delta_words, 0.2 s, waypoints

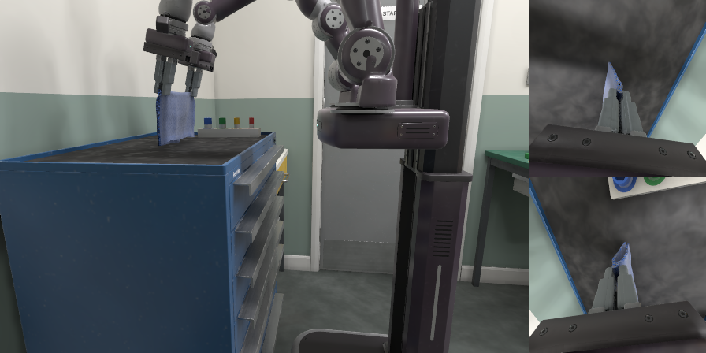R -222 -36 1040, -23 97 -2, 97 23 -11, 8. L -238 -35 806, -24 97 6, -96 -25 11, 7. Base. Camera 1071, 0 21 98, 100 1 0

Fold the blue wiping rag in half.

R right 26 up 3 near 3 tipleft 2 close 2 L right 26 up 3 near 3 tipleft 2 close 2 B500500500
